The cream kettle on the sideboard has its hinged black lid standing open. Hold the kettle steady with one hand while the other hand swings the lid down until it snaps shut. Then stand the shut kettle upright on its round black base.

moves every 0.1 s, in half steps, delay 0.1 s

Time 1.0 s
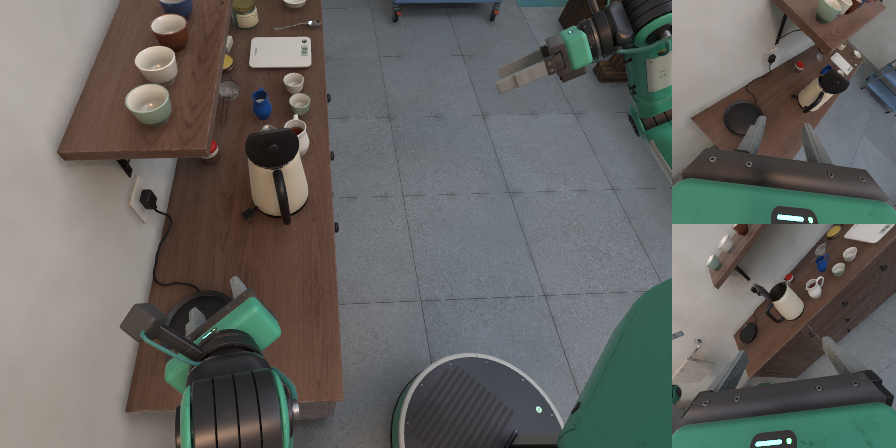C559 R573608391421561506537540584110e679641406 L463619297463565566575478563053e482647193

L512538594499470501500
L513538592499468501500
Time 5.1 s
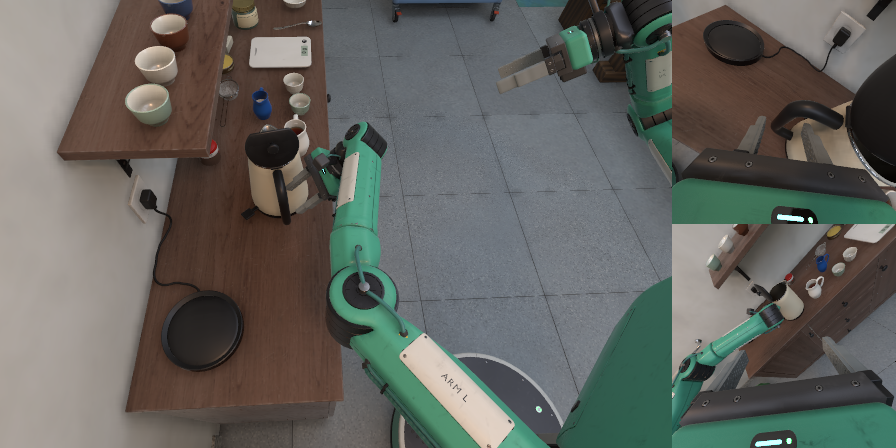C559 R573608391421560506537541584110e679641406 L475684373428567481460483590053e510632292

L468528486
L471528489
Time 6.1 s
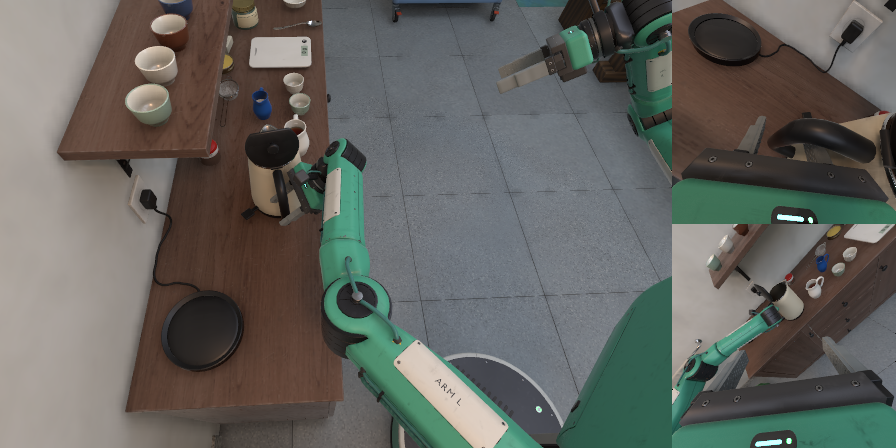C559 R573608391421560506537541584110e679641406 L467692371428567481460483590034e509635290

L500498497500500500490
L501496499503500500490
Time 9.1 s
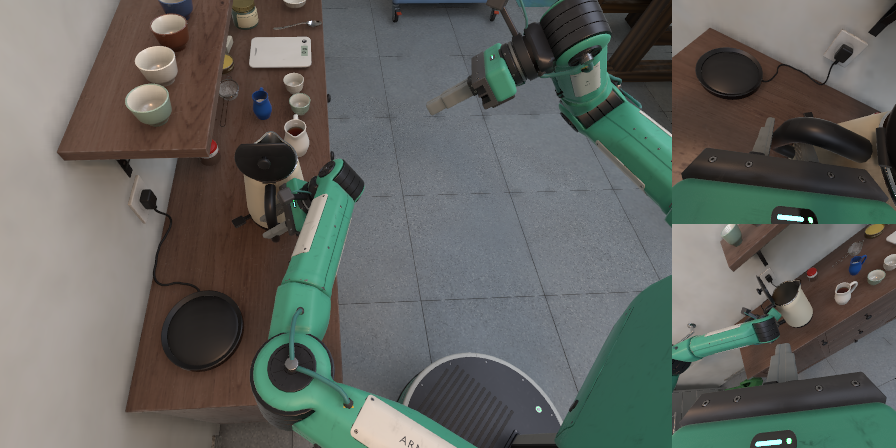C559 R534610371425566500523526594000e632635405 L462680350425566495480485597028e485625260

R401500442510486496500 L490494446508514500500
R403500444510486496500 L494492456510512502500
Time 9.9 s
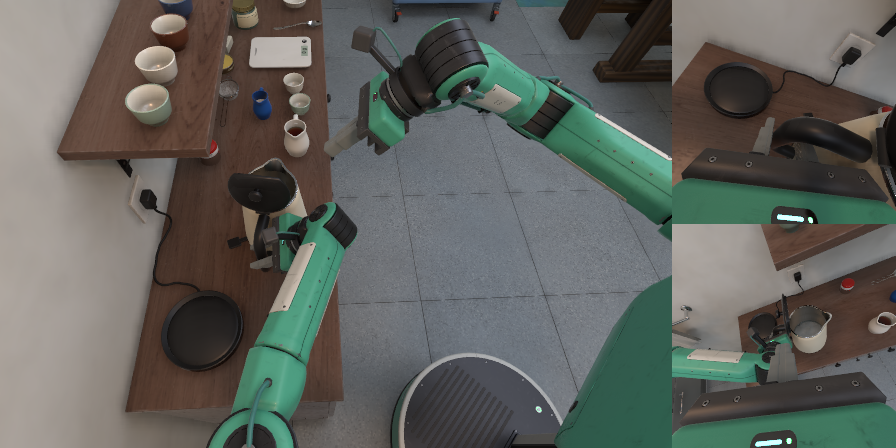C559 R492612348432573497506510599000e595623386 L459681336425566504492485599028e479624245

R426532463510486496500
R446550474509488497500 L507490502511500497500
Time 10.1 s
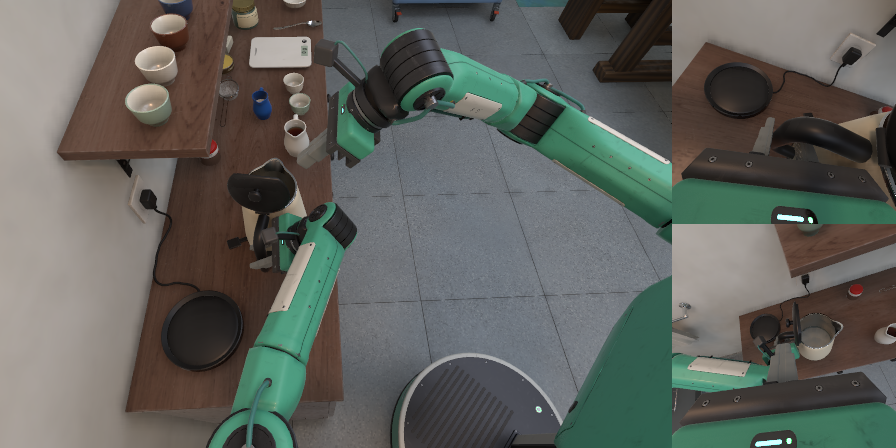C559 R482614344434575496501506600000e589622381 L459681336425566504492486599028e479624244

R464560488509490497500e479532475
R480554497506492497500 L506490503
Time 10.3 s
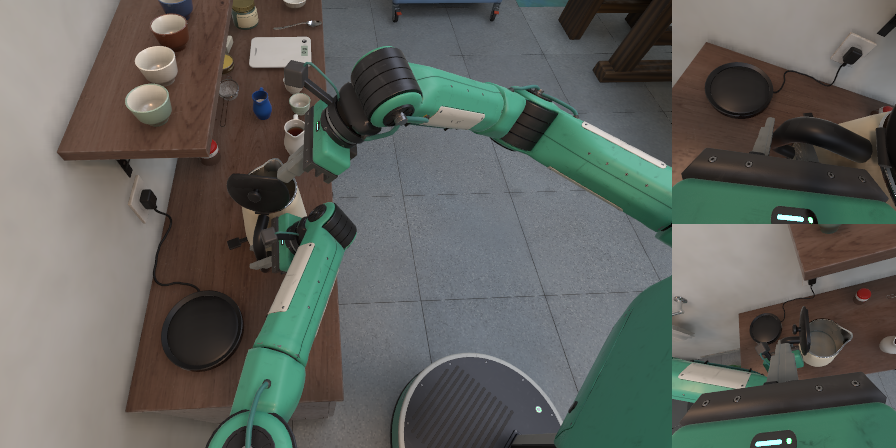C559 R477620341435576496497502600000e586624378 L459681336426567504492485599028e479624244

R492536497
R501516499501498501500
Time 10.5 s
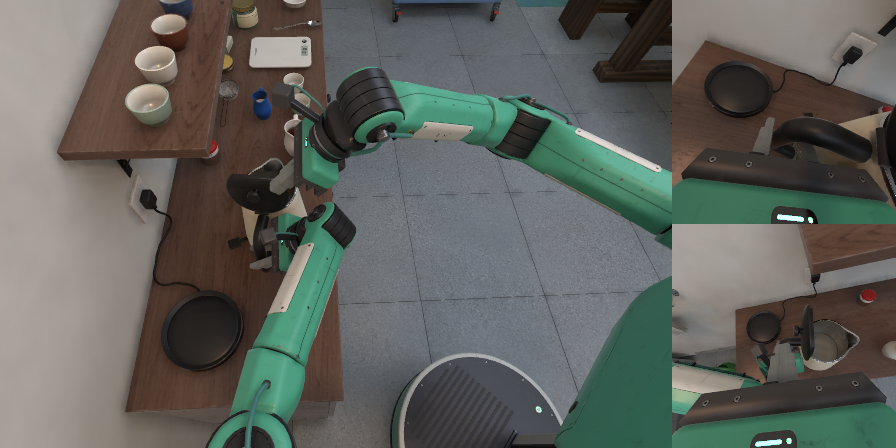C559 R474626341436577496494500600000e586626377 L459681336426567504492485599028e479624244

R504504499
hold
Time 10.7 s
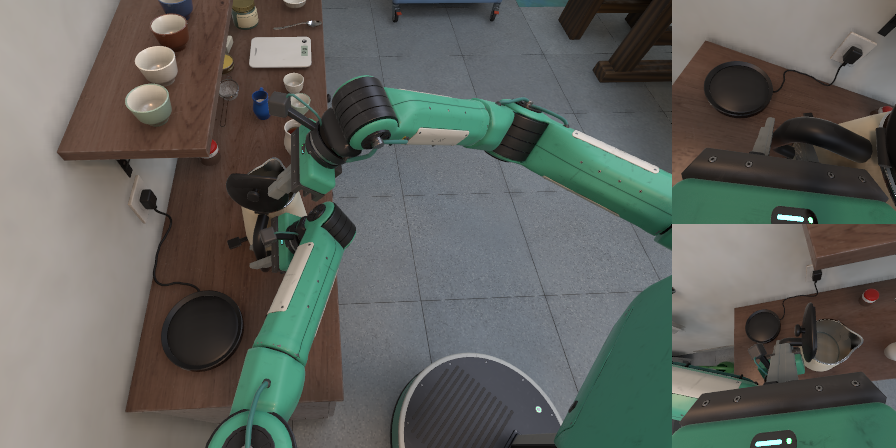C559 R474628341436577496493500600000e586627377 L459681336426567504492485599028e479624244

hold
hold
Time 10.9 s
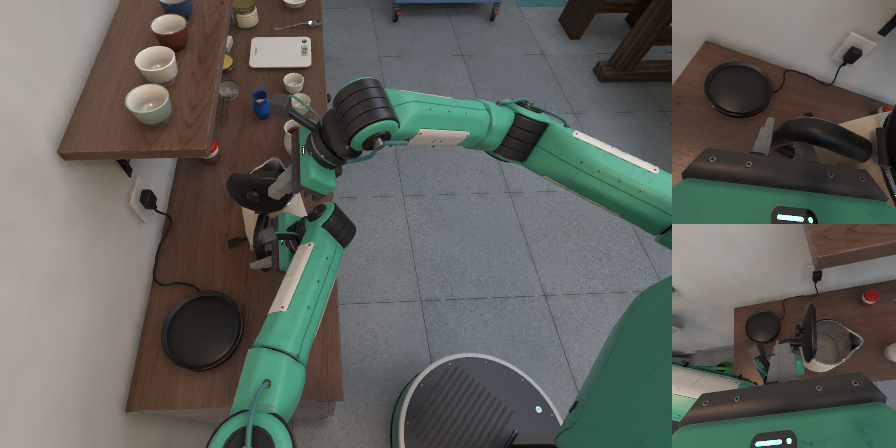C559 R474628341436576496493500600000e586627377 L459681336426567504492485599028e479624244

hold
R507496499 L508490503
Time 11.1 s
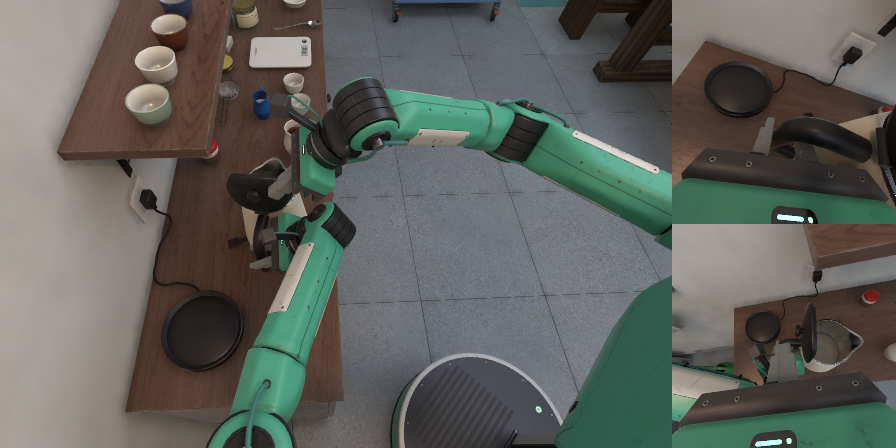C559 R474628341436577496493500600000e586627377 L459681336426567504492485599028e479624244

R510494499 L510488505
R510492499 L510488507
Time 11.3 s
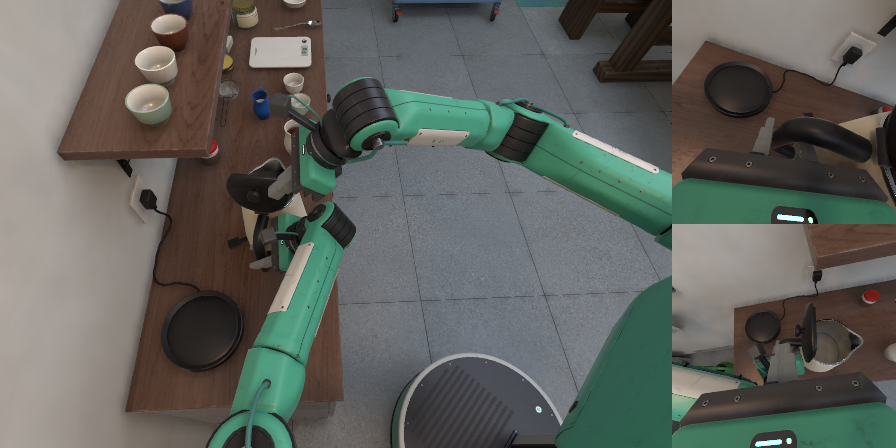C559 R474628341436577496493500600000e586627378 L459681336426567504492485599028e479624245

hold
hold
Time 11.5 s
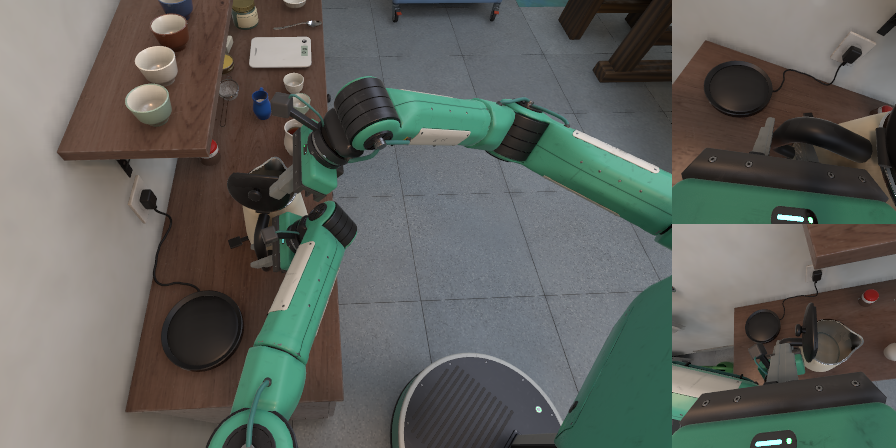C559 R475627341436576496493500600000e586627378 L459680337426567504492485599028e480624245

R504498499
hold
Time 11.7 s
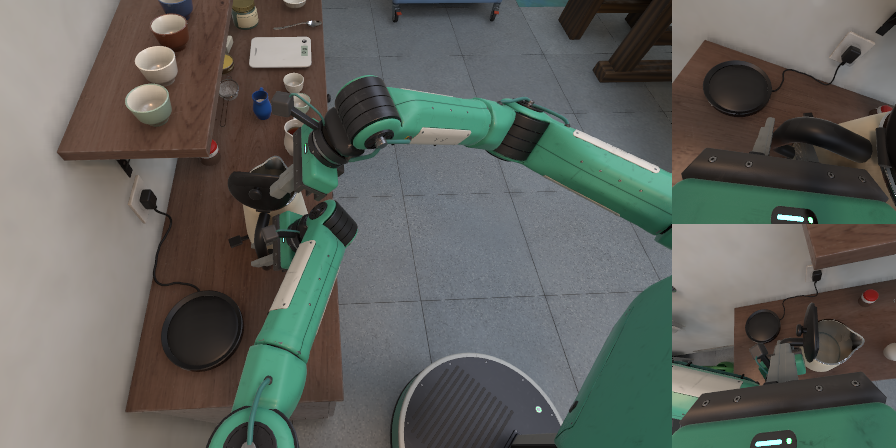C559 R475627341436576496493500600000e586627378 L459680337426567504492485599028e480624245

R504502504
R503510511
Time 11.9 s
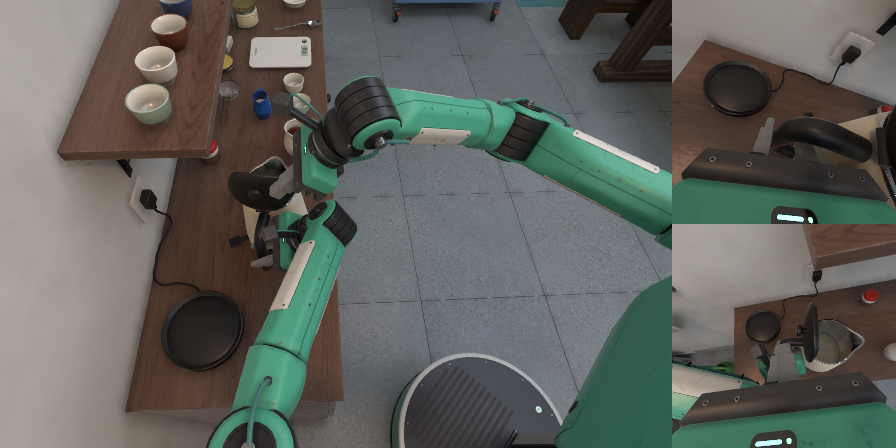C559 R475627341436576496493500600000e586627378 L459680337426567504492485599028e480624245

R502522523
R501532533
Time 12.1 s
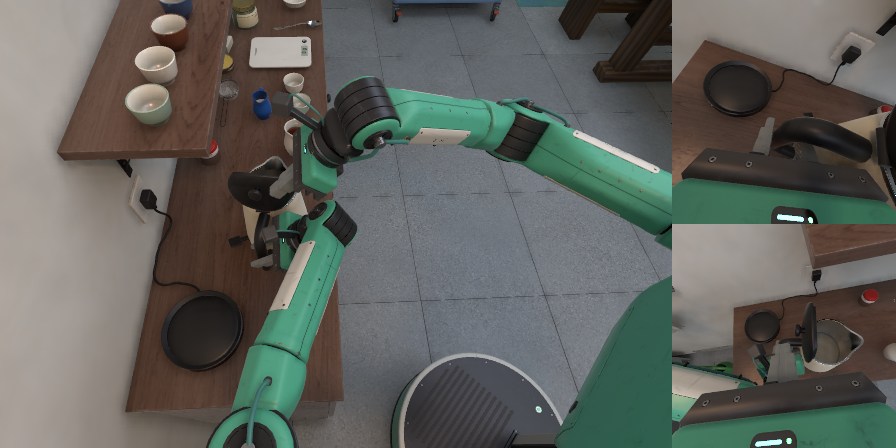C559 R474629343436576496493500600000e587628379 L459680337426567504492485599028e480624245

R503532541
R504522548
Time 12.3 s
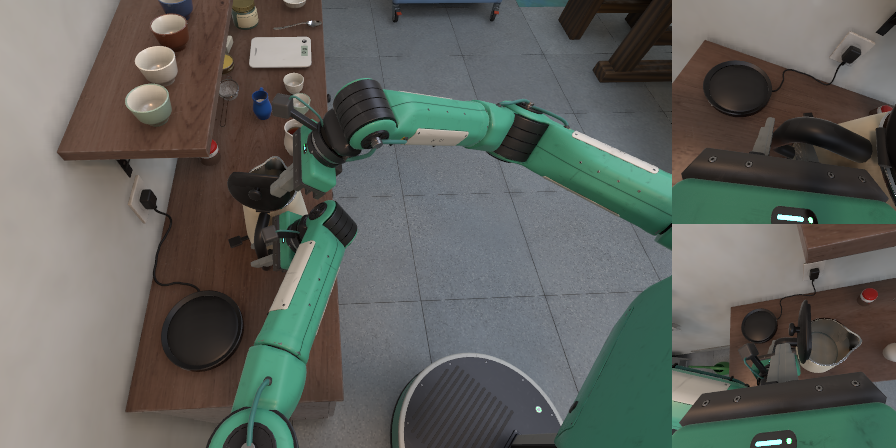C559 R474633347436577496493500600000e589631380 L459680337426567504492485599028e480624245

R508510553
R511508553
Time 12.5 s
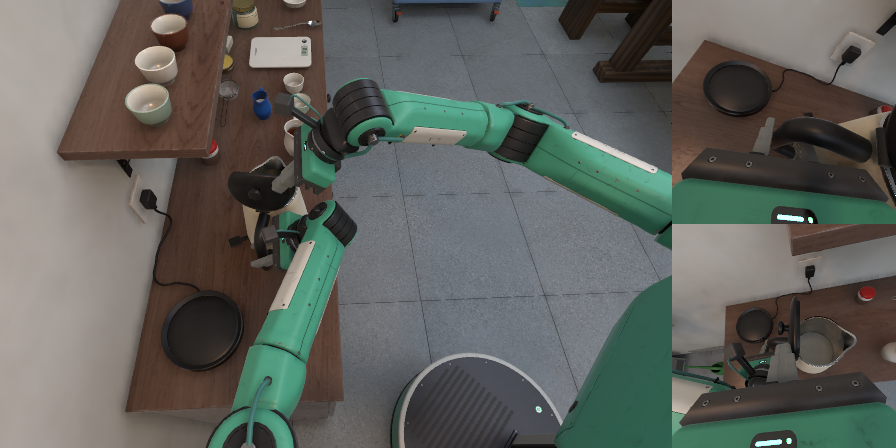C559 R474635352436577496493500600000e591632382 L459681337426567504492485599028e480624245

R510514551
R510522548
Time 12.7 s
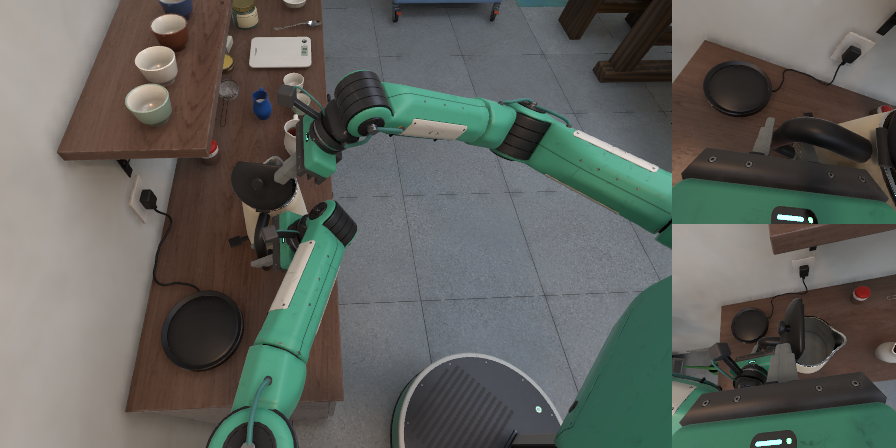C559 R475636358436576496493500600000e593633384 L459680337426567504492485599028e480624245

R510528546
R509532538
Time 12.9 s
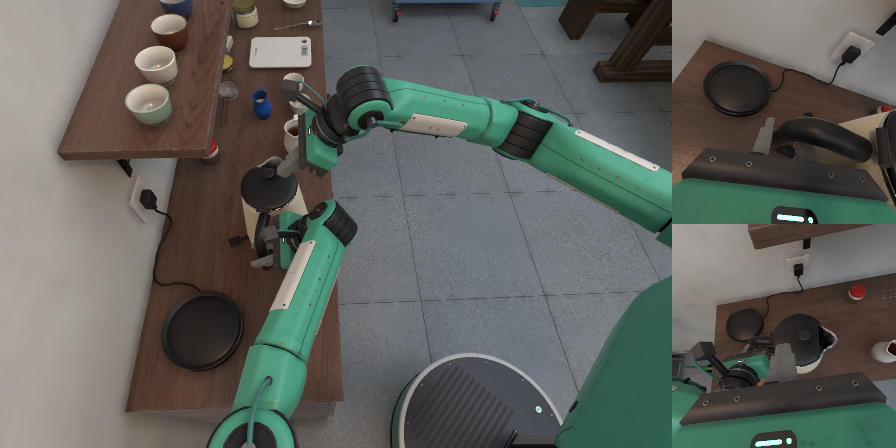C559 R475640363436577496493500600000e595634385 L459680337426567504492485599028e480624245

R508536531
R508536523
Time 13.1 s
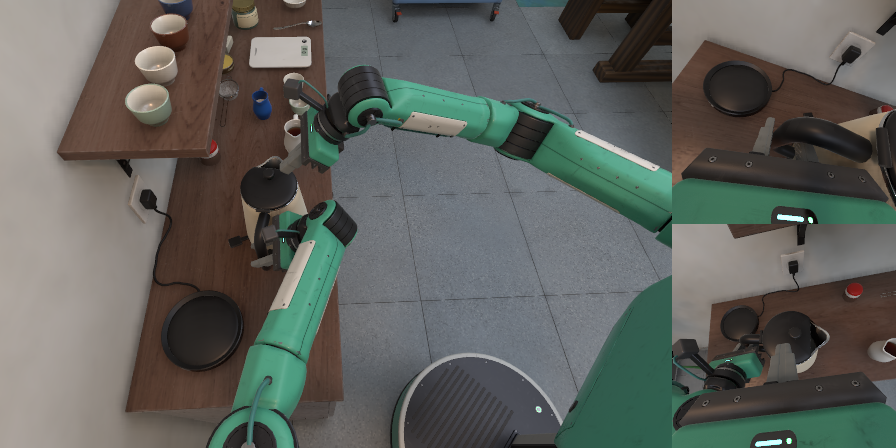C559 R476643367436577496493500600000e597637386 L459680337426567504492485599028e480624245

R507532516
R505528511
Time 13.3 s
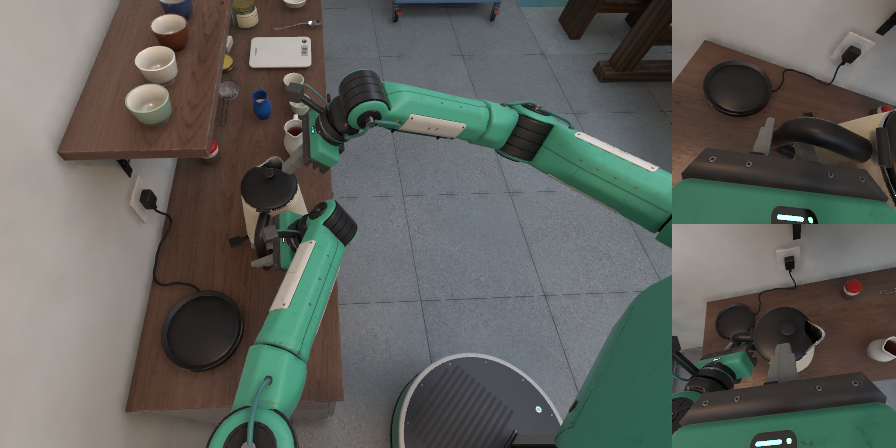C559 R476647369436576496493500600000e598639387 L459680337426567504492485599028e480624245

R504524507
R504516504
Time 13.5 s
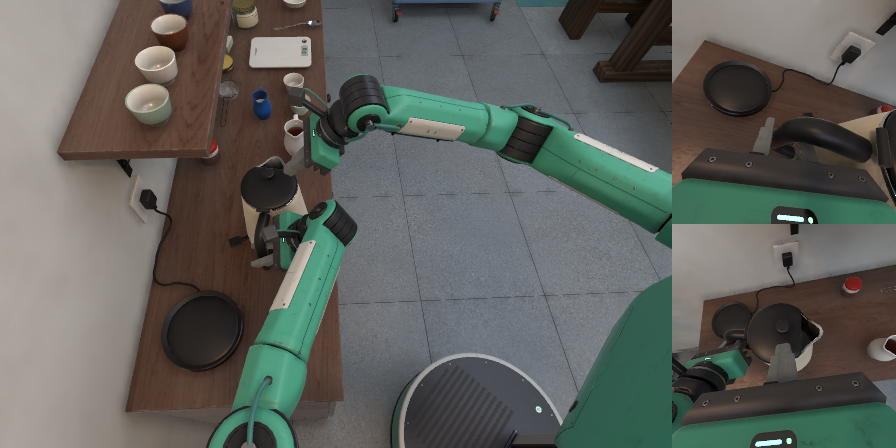C559 R476651371436577496493500600000e599640387 L459680337426567504492485599028e480624245

R508498503
R514478500
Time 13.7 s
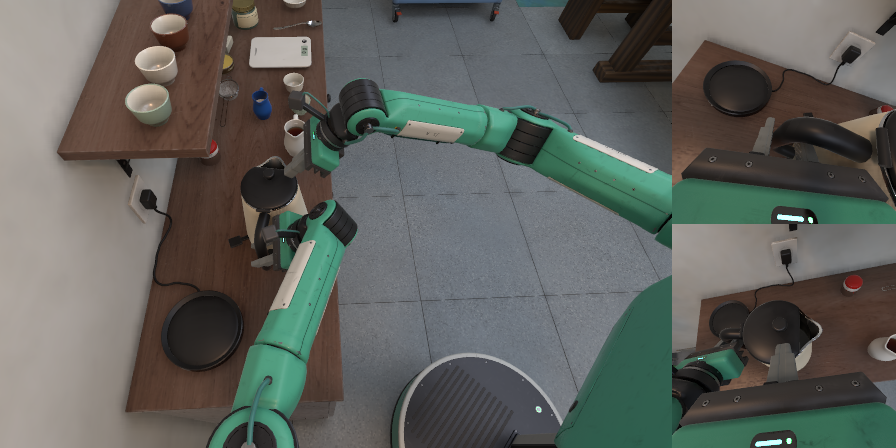C559 R476652371436577496493500600000e599641387 L459680337426567504492485599028e480624245

R521458499
R526448498
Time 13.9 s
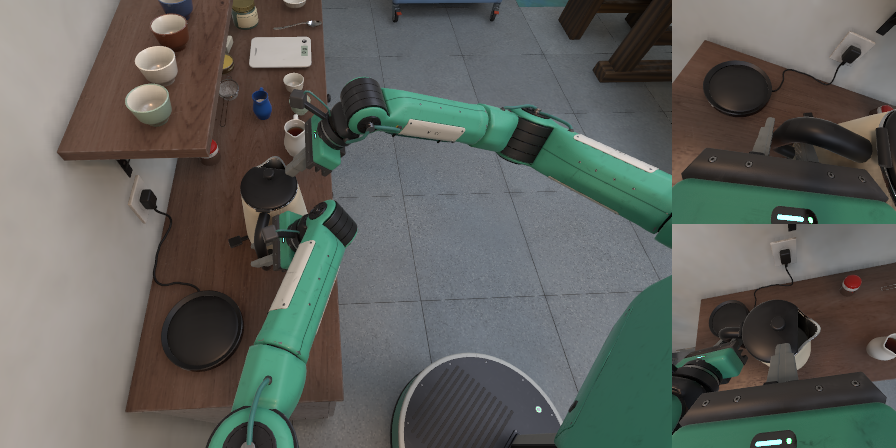C559 R478650371436577496493500600000e600639388 L459680337426567504492485599028e480624245

R524448499
R521456499
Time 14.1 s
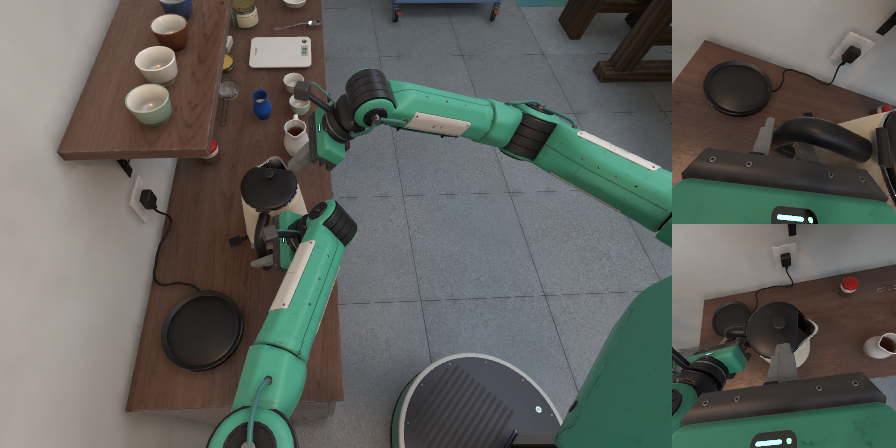C559 R480644371436576496493500600000e601637389 L459680337426567504492485599028e480624245

R516470499
R510484499
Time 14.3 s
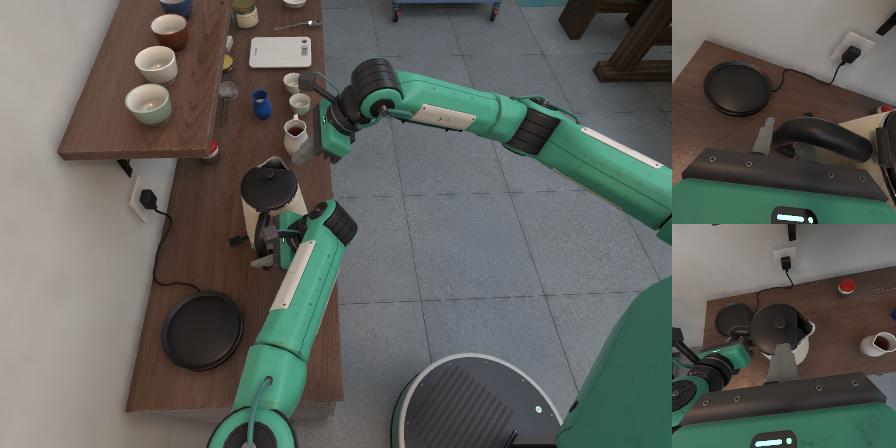C559 R482640372436576496493500600000e602635390 L459680337426567504492485599028e480624245

hold
hold
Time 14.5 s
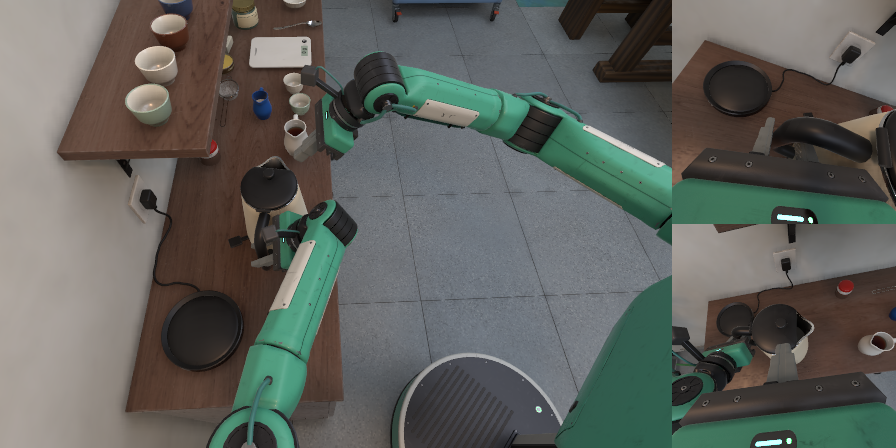C559 R482640372436576496493500600000e602635390 L459680337426567504492485599028e480624245

hold
hold
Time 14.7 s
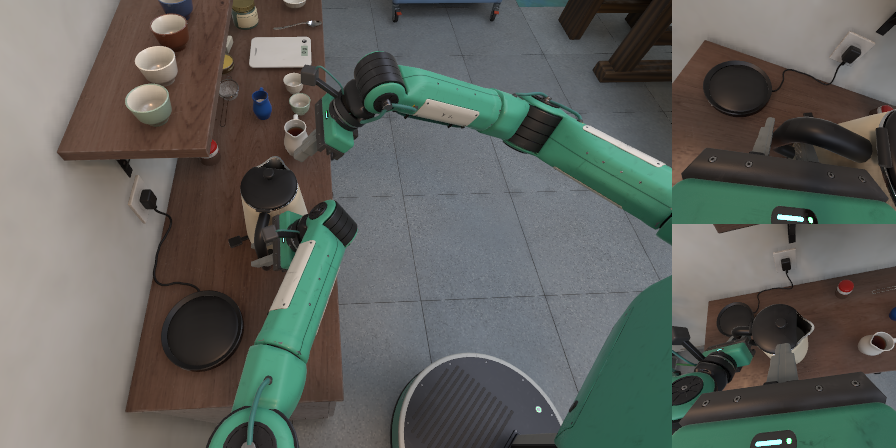C559 R482640372436577496493500600000e602635390 L459680337426567504492485599028e480624245

R503496497
hold
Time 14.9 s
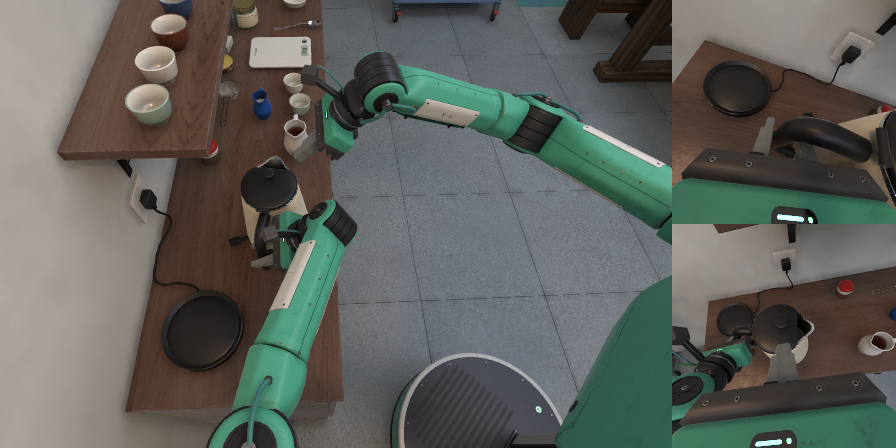C559 R482640372436577496493500600000e602635390 L459680337426567504492485599028e480624245

R503498497
R504498496
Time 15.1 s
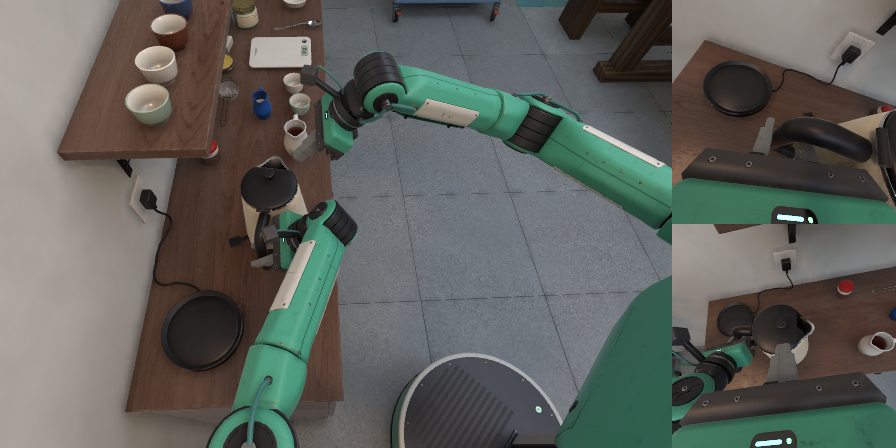C559 R482640372436576496493500600000e601635390 L459680337426567504492485599028e480624245

hold
hold
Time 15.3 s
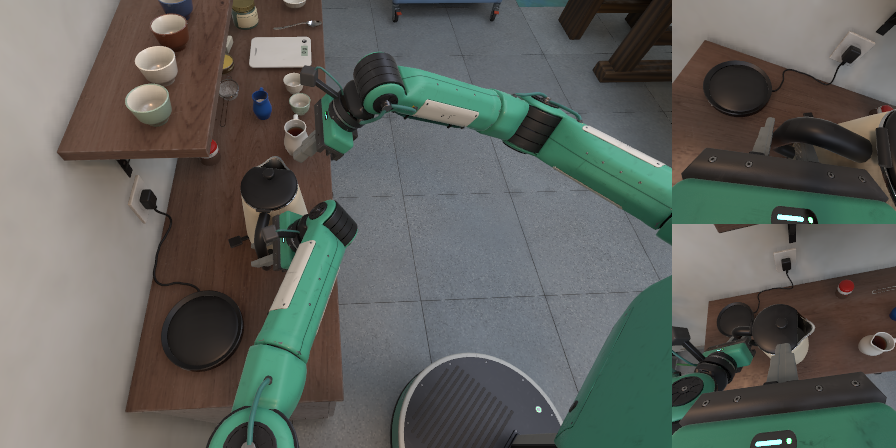C559 R482640371436577496493500600000e601635390 L459680337426567504492485599028e480624245

R510492499 L503490497
R517484498500500500511 L500490492
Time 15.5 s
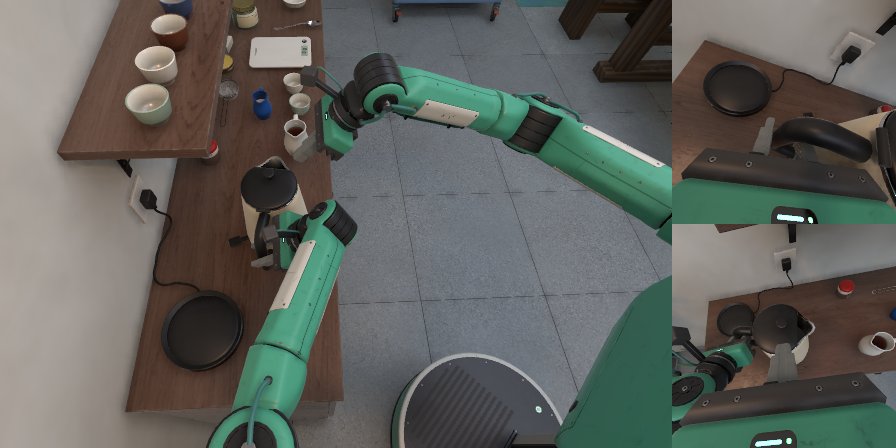C559 R482640371436577496493500600000e602635390 L459680337426567504492485599028e480624245

R534470495 L498488483508498500500
R551458493500500500527 L494488476508496500500
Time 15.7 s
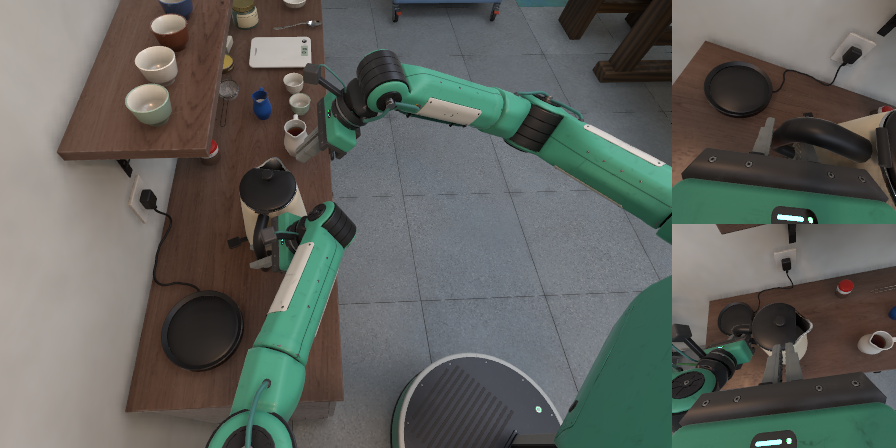C559 R485637371436577496493500600011e603634391 L458680335426567504492486599028e479624244

R570452492e531496521 L487488466508496500500
R581452490500500500524 L481490457508494500500
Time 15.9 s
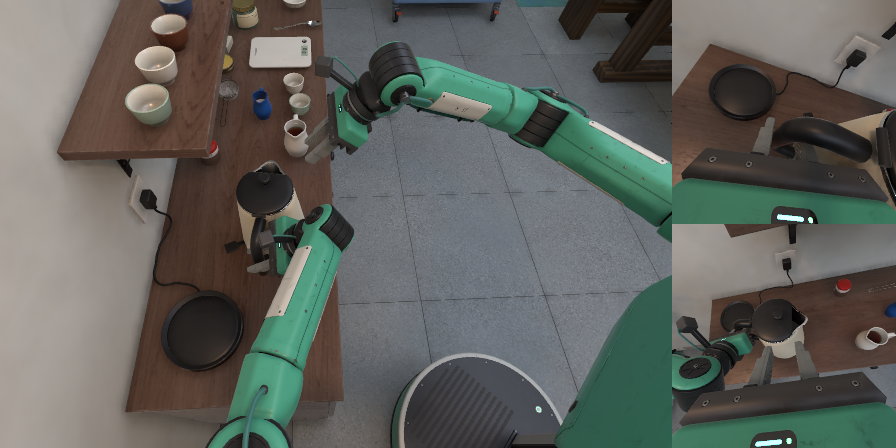C559 R491633370436576496494500600033e607634394 L456680332426567502491486599028e478624241

R588458488 L477490447508492500500
R592466487500500500506 L473490440508492500500
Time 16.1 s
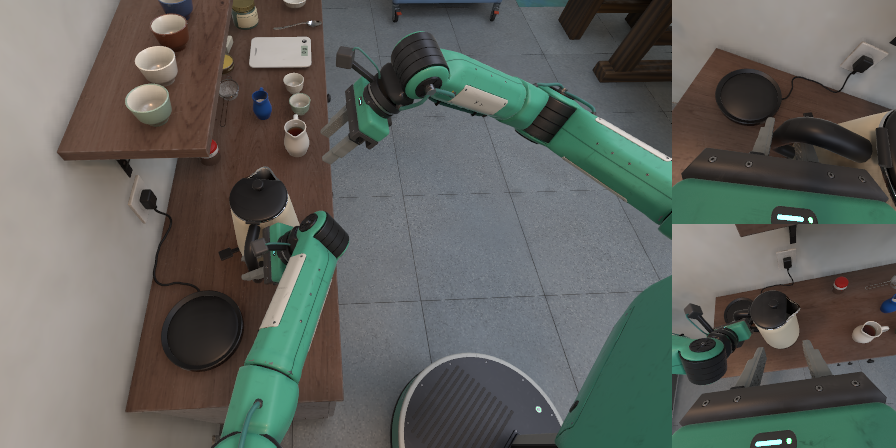C559 R500628369436576496494500600056e612633397 L454680326426567500488487598028e477624236

R591474488 L468490431508492500500e492494447
R585478488 L464490421508490500500
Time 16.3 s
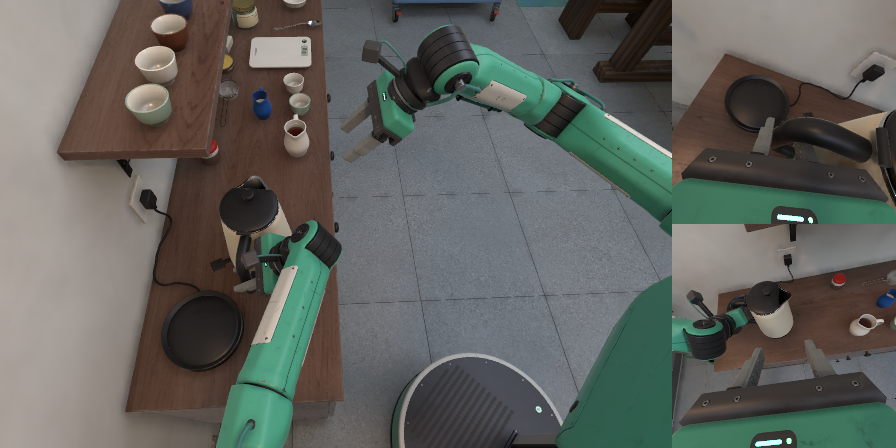C559 R509626368435576496494500600061e618633400 L450680319426567497485488598028e476623230

R568482491 L461490415510490499500
R548488493 L459490413510490499500
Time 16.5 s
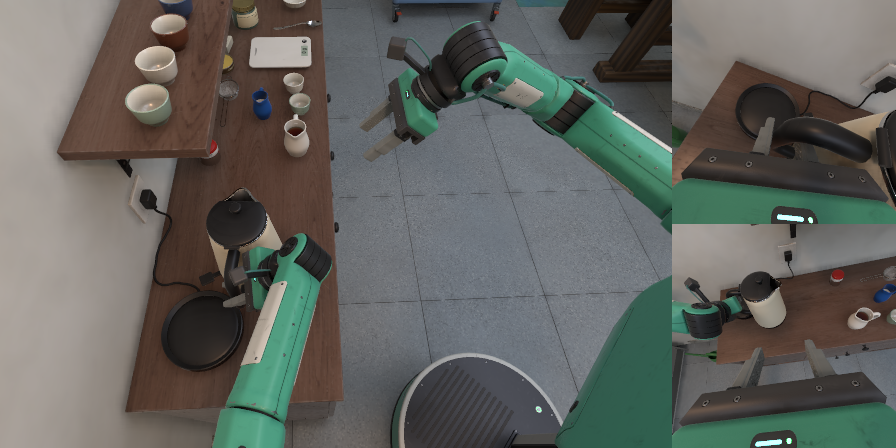C559 R516624367435576496494500600061e622633402 L445680310426567495482488598028e476622222

R527492497 L459492413508488500500
L458494415510488502500e502494441
